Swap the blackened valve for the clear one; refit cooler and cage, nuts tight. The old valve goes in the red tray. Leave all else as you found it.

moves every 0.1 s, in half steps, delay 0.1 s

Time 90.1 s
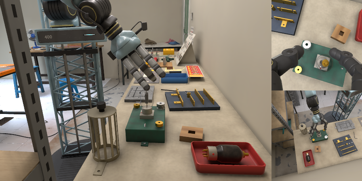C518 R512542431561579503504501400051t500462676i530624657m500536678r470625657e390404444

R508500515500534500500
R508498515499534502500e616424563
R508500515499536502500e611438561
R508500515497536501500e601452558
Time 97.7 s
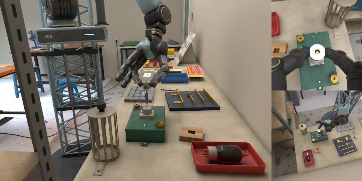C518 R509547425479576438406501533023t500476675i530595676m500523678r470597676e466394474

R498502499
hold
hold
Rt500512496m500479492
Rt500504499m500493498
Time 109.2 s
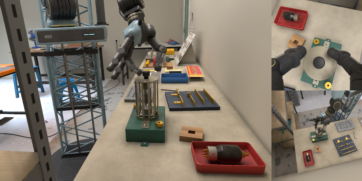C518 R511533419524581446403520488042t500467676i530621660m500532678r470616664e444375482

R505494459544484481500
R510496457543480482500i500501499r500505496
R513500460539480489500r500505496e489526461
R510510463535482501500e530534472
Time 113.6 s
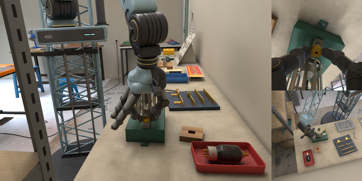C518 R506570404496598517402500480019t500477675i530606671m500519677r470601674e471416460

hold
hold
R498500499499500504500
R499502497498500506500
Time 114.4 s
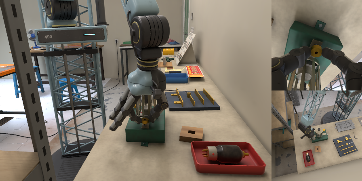C518 R506572403493598517402497480019t500477675i530606671m500519677r470601674e474418461

R500504500
R498502499500502500500
R498500499500516500500
R498500499500530500500
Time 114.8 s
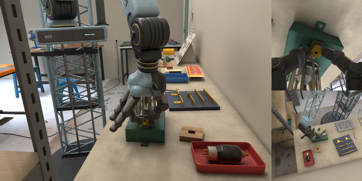C518 R506573403494598517401497484019t500476676i530606671m500519677r470601674e474419460

R498500499500544500500
R498500499500554500500
R498500499500558500500
R497498501500556500500
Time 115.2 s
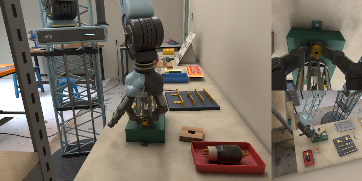C518 R506573404500598518402497520019t500477676i530606671m500519677r470601674e474418461

R497500501500550500500
R498500499500540500500t500506498i500501499m500490496r500505497
R498500499500522500500t500502499m500497499r500502499
Rt500499500i500501500m500501500r500501500
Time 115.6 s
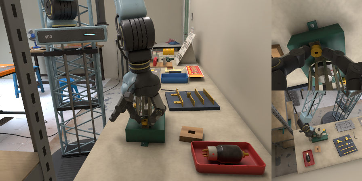C518 R506573404506598517412497547020t500476676i530604673m500520677r470602674e474417462

Rr500499500
Rt500499500
R499500497501494498500t500499500m500501500r500498501
R497500495503488497500t500497500i500504498m500504500r500502500
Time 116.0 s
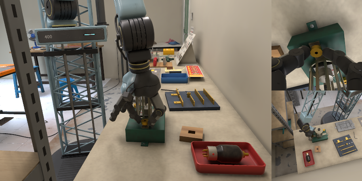C518 R506573403506598517411497546023t500475676i530606671m500521678r470601674e474417461

R497500491506482496500t500495500i500503499m500505500
R499500489506478494500t500497500i500506496r500509495
R502500488508478494500t500498500i500510493r500510494
R500500487508478496500i500511492r500515489
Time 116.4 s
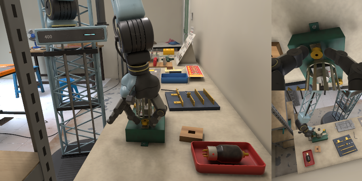C518 R505573401506597523405499532031t500471676i530611668m500526678r470607671e470420457

R498500487508478496500i500509493m500501500r500510492
R499502489508478496500t500502500i500510492m500499500r500514489
R499500489506482496500m500498500
R501500492505486497500t500505499i500502498m500493499r500503498
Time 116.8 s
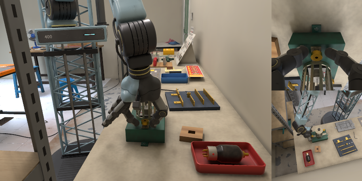C518 R505573399505596528402500517030t500472676i530622659m500526678r470623658e468424453

R499500496503492499500t500501500i500502498m500499500r500502498
Rt500503499i500501499m500496499r500501499
Rt500499501i500505496m500502501r500502498
hold
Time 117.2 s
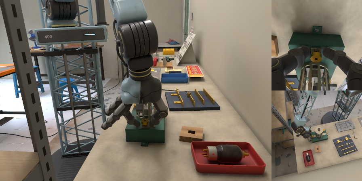C518 R505573398504595529401500514024t500474675i530622660m500522677r470624658e468425452

R504500501i500503497
R521500498
R538500500500502500500
R526500517
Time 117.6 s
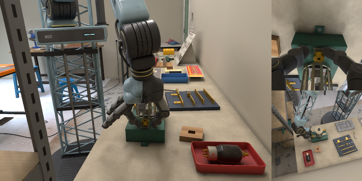C518 R509573398504595529401500514030t500473676i530625657m500526679r470624657e470427453

R507500538
R509500551m500494499
R515502551m500491498
R486502537m500488497
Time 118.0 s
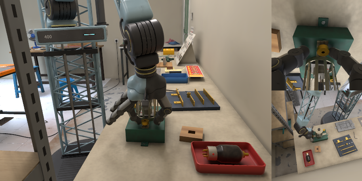C518 R510574406504596529401500515036t500473676i530625657m500532680r470624657e471423456

R444500518m500488497
R447498487m500495499
R481500467m500501501
R496502453t500502499m500503501
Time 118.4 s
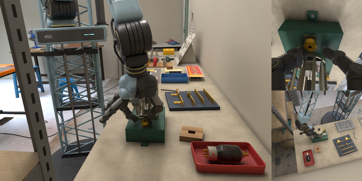C518 R504573406505595529401500514028t500470677i530625657m500522677r470624657e468421455

R488500452t500504498
R515500465t500505498
R554500482t500506498
R553502513t500503499
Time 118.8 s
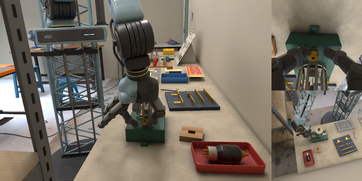C518 R507574398504595530401500515027t500473676i530625657m500524678r470624657e469427452

R520500536t500501500
R509498551t500499500
R513500552m500492499
R486502537m500489498
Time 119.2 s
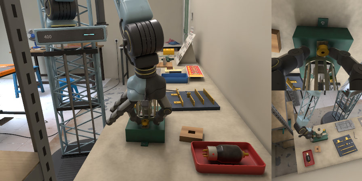C518 R510574406504596529401500515035t500474675i530625657m500532680r470624657e471423456

R446500518m500488497
R447496487m500496499
R481498467m500501500
R494502454t500502500
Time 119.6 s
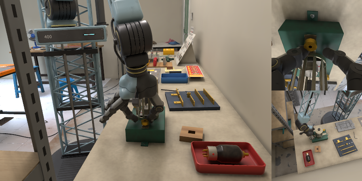C518 R504573406505595529401500514029t500470676i530625657m500522677r470624657e468421455

R487502454t500504500
R516500463t500505499
R554500482t500507499
R553502513t500504499
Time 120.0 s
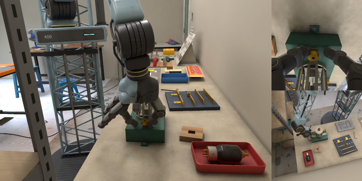C518 R507574398504595530401500515027t500473676i530625657m500524678r470624657e469427453

R518500535t500501500
R509498551t500499500
R515500553m500492499e502476513
R486502537m500489498e488474505
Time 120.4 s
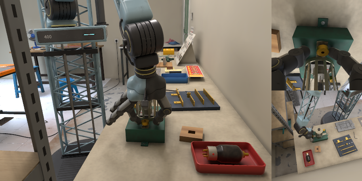C518 R510574406504596529401500515035t500474676i530625657m500532679r470624657e471423456

R446500518m500488498
R447496487m500495499
R482498465m500501500
R494502452
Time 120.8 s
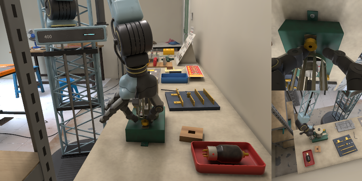C518 R504574406505595529401500514028t500470677i530625657m500522678r470624657e467421454

R488502452
R513500464t500504499
R552500483t500505498m500501500
R553502513t500503499
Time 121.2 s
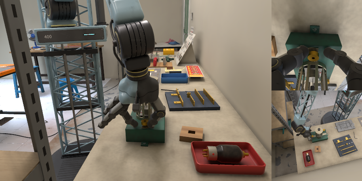C518 R507574398505595530401500515028t500473676i530625657m500524678r470624657e469426452

R520500536t500501500
R509498551t500499500m500494499
R513500550m500491499
R484500537m500488498
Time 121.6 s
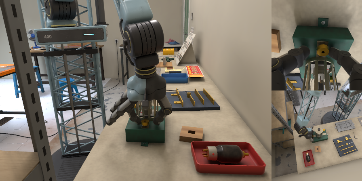C518 R510574406504596529401500515035t500473675i530625657m500532679r470624657e471423455

R446500518m500488498
R447496487m500495499
R482500465m500501500
R494502452t500502500m500503500
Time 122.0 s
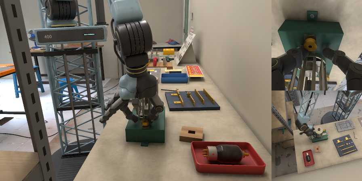C518 R504574406505595529401500514029t500470676i530625657m500522678r470624657e468421454

R484502453t500504499
R495498469t500505499
R518498485t500506499
R526500498t500505499
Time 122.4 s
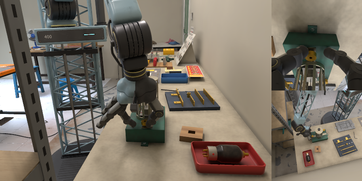C518 R504574399504595530401500515028t500473676i530625657m500524678r470624657e467425452

Rt500501500
hold
Rt500499500
R504500499
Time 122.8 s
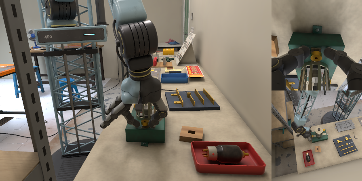C518 R505574399504595529401500515027t500474676i530625657m500524678r470624657e468425452

R520500496
R535500496501498498500
R525500514
R505500535
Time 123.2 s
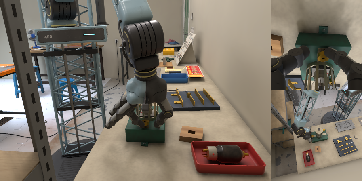C518 R510574398504595530401500514031t500474676i530625657m500528678r470624657e469427453

R507500551m500496500
R514502555m500493499
R485502539m500489498
R446500518m500488498
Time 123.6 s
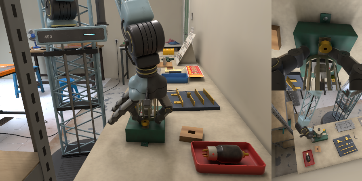C518 R510574408505595529401501514029t500474676i530625657m500526678r470624657e470422456

R447496487m500496499
R480498464m500501500
R494502452
R488502452
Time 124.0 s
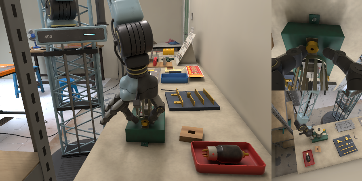C518 R504574403505595530401501513030t500470677i530625657m500523678r470624657e467422453

R513500464t500505499
R552500483t500506499
R553502513t500503499
R520500536t500501500
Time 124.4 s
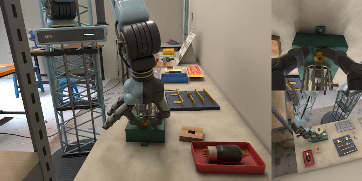C518 R509574398504595530401500514030t500474676i530625657m500528678r470624657e469427452

R509498551t500499500
R515500553m500493499
R486502537m500490498
R446500518m500488498
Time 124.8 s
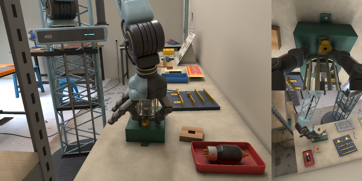C518 R510574408505595530401500514030t500473676i530625657m500527678r470624657e470422456

R445496487m500495499
R480498464m500501500
R494502452
R487502454t500505499
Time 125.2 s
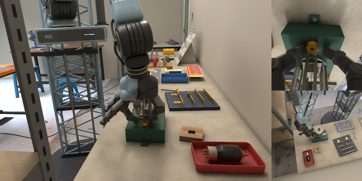C518 R504574403505595530401501513030t500469677i530625657m500523678r470624657e467422453

R513498464
R552500481t500506499
R553502513t500503499
R520500536t500501500
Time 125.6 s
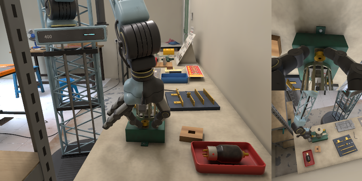C518 R509574398504595530401500514030t500474676i530625657m500527678r470624657e470427453

R509498551t500499500m500497500
R515500553m500493499
R485502539m500490498
R446500518m500488498
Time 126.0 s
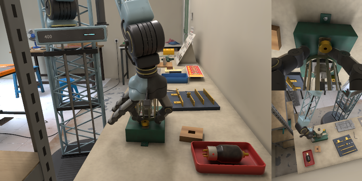C518 R510574408505595530401500514030t500473676i530625657m500527678r470624657e471422456

R445496487m500495499
R480498464m500501500
R494502452
R487502454t500505499
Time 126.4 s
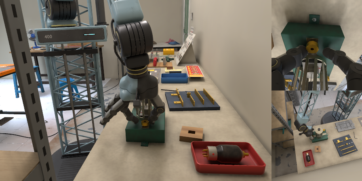C518 R504574403505595530401501513031t500469677i530625657m500524678r470624657e467422453

R513500464
R552500481t500506498
R553502513t500503499
R520500536t500501500
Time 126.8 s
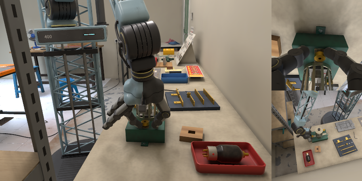C518 R509574398504595530401500514030t500474675i530625657m500527678r470624657e470427453

R509498551t500499501m500497500
R514500555m500493499
R485500539t500499500m500490498
R446500518m500488498
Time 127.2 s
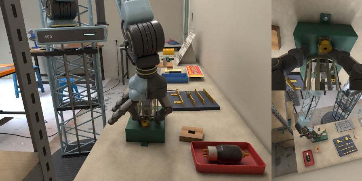C518 R510574408505595530401501514030t500473676i530625657m500527678r470624657e471422456

R445498487m500496500
R480500464m500501500
R494502452
R487500454t500504499m500502500
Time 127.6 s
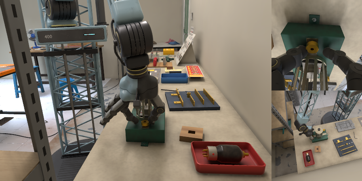C518 R504574403505595530401501513031t500469677i530625657m500524678r470624657e467423453

R513498464t500506499
R552498481
R553502513
R520500536t500501500
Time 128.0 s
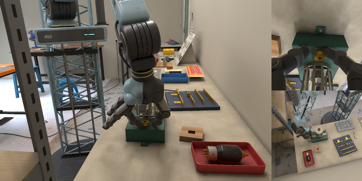C518 R509574398504595530401500514030t500474676i530625657m500527678r470624657e470427453

R508498553t500499500
R513500559m500496500
R488502544m500492499e493472510
R447502521m500489498e472472495
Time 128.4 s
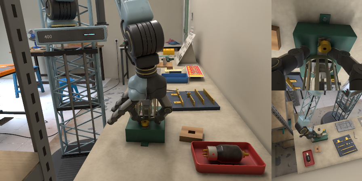C518 R510574408505595529401501513030t500473676i530625657m500527679r470624657e471422456

R447498487m500496499e473490485
R480498464m500500499e487514483
R494500452m500501500e492524480
R482502450t500502499m500503500e490522480
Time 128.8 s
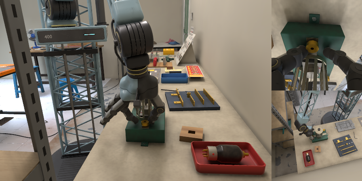C518 R504574404505595530401501513031t500469677i530625657m500524678r470624657e467422453

R491498463t500502499m500503501e496518486
R516498484e508516496
R525502500499490502500m500502500e512514502
R515502505499480502500e511510504
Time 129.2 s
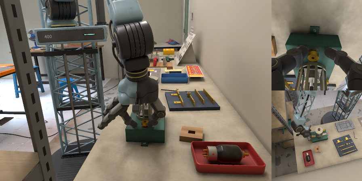C518 R505574399504595530401500511032t500471676i530625657m500526678r470624657e467426451

R504498508500470500500e510506503
R502498507501464498500
R503500509500462500500
R503502509502462501500
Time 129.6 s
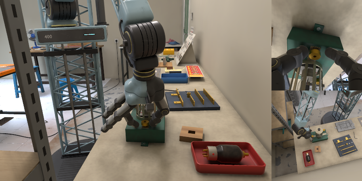C518 R505574400496595530401500487033t500471676i530625657m500527678r470624657e469427452

R503500509502462501500
R503502509502462501500
R503500509500460500500
R503500511500462500500
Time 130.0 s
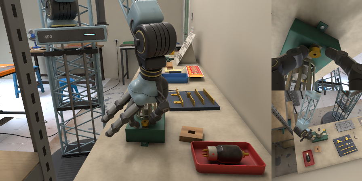C518 R506574402488595529408500460033t500471676i530625657m500527678r470624657e472428454

R501500509499470502500
R500502506501478503500
R501500503502486501500
hold
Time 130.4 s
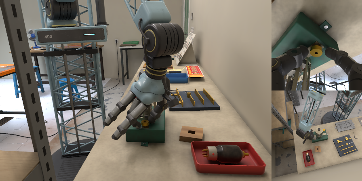C518 R506574403482595527417500444032t500471676i530625657m500527678r470624657e474428455

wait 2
Rt500502500m500499500
Rt500505500m500495500
hold
Rt500505500m500495500
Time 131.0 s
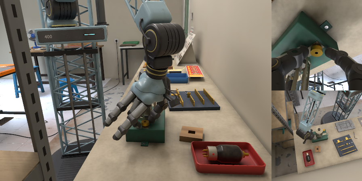C518 R506574403482595527417500444028t500474676i530625657m500525678r470624657e474428455

Rt500505500m500495500
Rt500499500m500495500
Rt500505498i500499501m500492497r500499501
Rt500517493i500494505m500475489r500494505
Rt500528487i500493506m500461478r500493506
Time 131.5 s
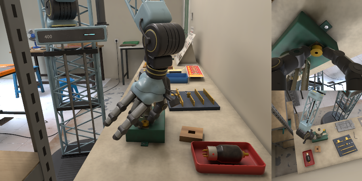C518 R506574403482595527417500444020t500476676i530623658m500520678r470623658e474428455

Rt500530486i500492506m500458476r500492506
R500498500498502499500t500530486i500492506m500458476r500492506
R498498499498512499500i500492506r500492506
R498498499500524500500i500492505r500492505
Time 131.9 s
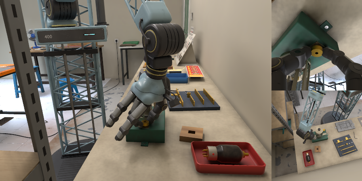C518 R506575404483595526415500447018t500478675i530614666m500520677r470613666e474428455

R497498497500536500500i500492505r500492505
R497498497500542500500i500492505r500492505
R496498499500546500500i500492505r500492505
R496498499501546498500i500492505r500492505
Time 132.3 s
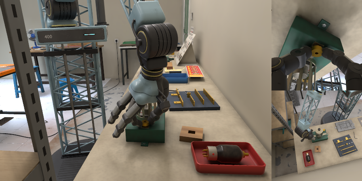C518 R506575403491595530404499474017t500479675i530604672m500519677r470604672e472427454

R496498499501546498500i500492504r500494503
R496498499500546500500
R498498499500548500500
R497498501500548500500i500497501r500498501
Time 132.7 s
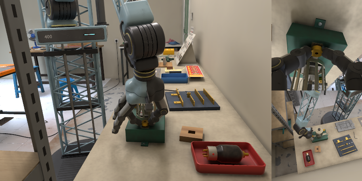C518 R506575403502595531400500506017t500479675i530596676m500519677r470598675e469425453

R497498501501548498500
R497498501501546498500
R497498501500540500500
R497498501500534500500
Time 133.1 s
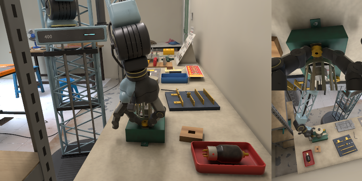C518 R505575403512595529407500537017t500479675i530594676m500519677r470596676e466422453

R497498501500520500500
hold
R500498500500502500500
hold
R500498500500504500500
